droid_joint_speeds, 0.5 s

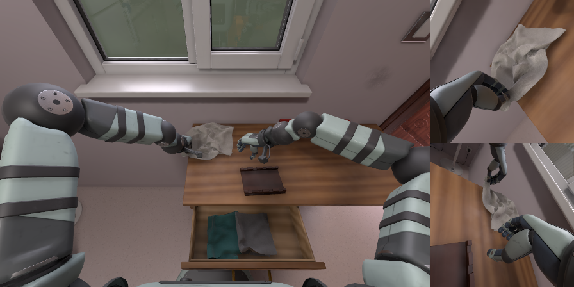R joints 97 46 81 105 49 4 -78, 523 -123 891, -1 1 -100, 70 71 0, 40, tips 12 13 104, 17 65 105, 3 66 105, -10 66 102. L joints 121 14 34 103 31 16 -12, 557 115 849, -1 1 -100, -100 9 1, 0, tips 13 -39 102, 16 -50 105, 3 -48 104, -11 -45 102. Torso joints 691. Base. Head 0 50. Camera 133 -1 1420, 64 0 -77, 0 -100 0

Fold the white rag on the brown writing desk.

[0.00, 0.00, 0.00, 0.00, 0.00, 0.00, 0.00, 0.51, 0.000, 0.000, 0.000, 0.000, 0.000, 0.000, 0.000, 0.000, 0.000, 0.000, 0.000, 0.000, 0.33, 0.09, 0.05, 0.23, 0.12, -0.15, 0.08, 1.00, 0.000, 0.000, 0.000, 0.000, 0.000, 0.000, 0.000, 0.000, 0.000, 0.000, 0.000, 0.000, 0.000, 0.000, 0.000, 0.000, 0.00, 0.00]
